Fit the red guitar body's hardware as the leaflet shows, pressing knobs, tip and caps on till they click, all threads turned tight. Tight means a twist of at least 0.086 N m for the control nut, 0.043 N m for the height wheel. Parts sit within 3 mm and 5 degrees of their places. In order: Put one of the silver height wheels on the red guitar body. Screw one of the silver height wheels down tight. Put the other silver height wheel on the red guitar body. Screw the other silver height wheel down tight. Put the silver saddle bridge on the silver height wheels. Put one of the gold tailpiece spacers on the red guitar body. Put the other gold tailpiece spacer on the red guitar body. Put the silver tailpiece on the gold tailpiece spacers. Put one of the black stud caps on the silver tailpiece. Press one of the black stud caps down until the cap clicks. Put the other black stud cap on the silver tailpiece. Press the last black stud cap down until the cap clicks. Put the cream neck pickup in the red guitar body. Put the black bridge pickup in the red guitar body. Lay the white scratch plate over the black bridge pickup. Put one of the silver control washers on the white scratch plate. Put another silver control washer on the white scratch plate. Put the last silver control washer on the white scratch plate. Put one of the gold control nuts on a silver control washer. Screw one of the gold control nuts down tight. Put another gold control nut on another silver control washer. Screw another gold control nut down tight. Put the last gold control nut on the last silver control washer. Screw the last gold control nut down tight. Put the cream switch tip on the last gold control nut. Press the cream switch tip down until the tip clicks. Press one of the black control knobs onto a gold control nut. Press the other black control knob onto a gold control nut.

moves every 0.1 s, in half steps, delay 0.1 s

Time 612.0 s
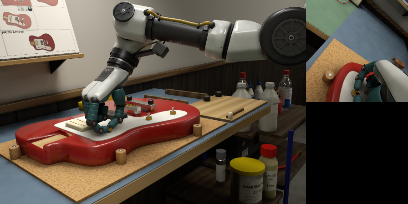C514 R477547395500600500427500432001t515534607i520557609m507544570r490541562l478541556e563500378

Rt505506497
Rt503499500i499501500
Rt503498500i499503500
Rt502497500i499505500
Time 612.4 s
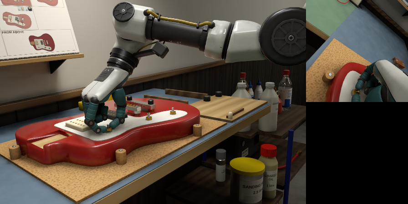C514 R477547395500600500427500432004t518533607i518559609m507544570r490541562l478541557e563500378

Rt500498499i501503499
Rt495499500i505501500
Rt490501500i508498500
Rt489502500i509496500
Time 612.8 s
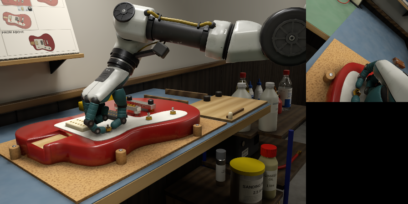C514 R477547395500600500427500432006t514531606i523562608m507544570r490541562l478541557e563500378

Rt493503500i505496500
Rt499505500i501495499
Rt504507499i497493498
Rt505508498i495492497
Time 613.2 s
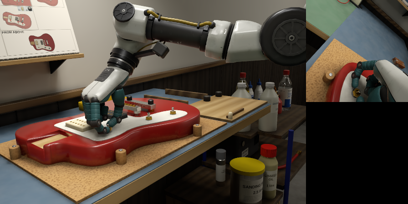C514 R477547395500600500427500432000t508536606i527556608m507544570r490541562l478541556e563500378

Rt505505498i496495498
hold
Rt506504498i497496497
Rt506504498i496496497
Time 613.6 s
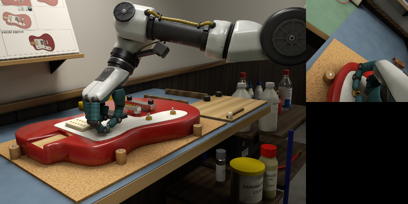C514 R477547395500600500427500432000t510536607i525555608m507544570r490541562l478541557e563500378

Rt507504497i496496497
Rt507505497i496496497
Rt506505497i497496497
Rt505506497
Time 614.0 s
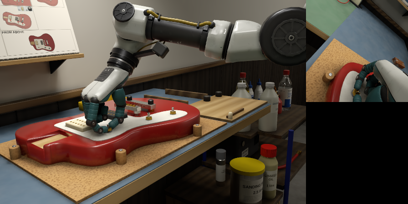C514 R477547395500600500427500432002t516534607i520557608m507544570r490541562l478541557e563500378

Rt504506497
Rt502499500i499502500
Rt502497500i499505500
Rt501497500
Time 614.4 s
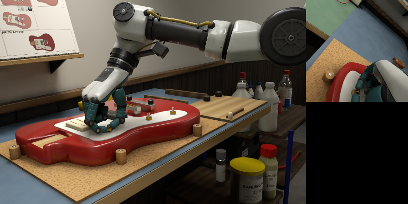C514 R477547395500600500427500432004t518533607i518560608m507544570r490541562l478541557e563500378

Rt497498500i503503500
Rt492500500i507499500
Rt489502500i510497500
Rt491503500i507495500
